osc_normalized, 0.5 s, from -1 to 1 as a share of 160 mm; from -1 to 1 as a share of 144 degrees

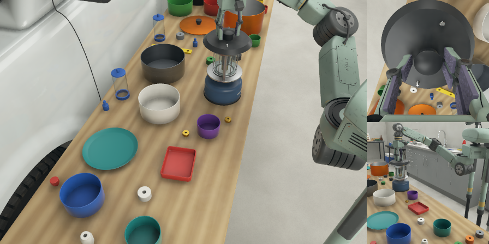R 746 -154 283, 0 1 -100, 51 86 0, 53. Base. Camera 108 636 847, 52 -47 -71, -68 -74 -1

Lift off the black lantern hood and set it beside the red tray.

[0.000, 0.000, -0.003, 0.000, 0.000, 0.000, 0.40, 0.000, 0.000, 0.000]
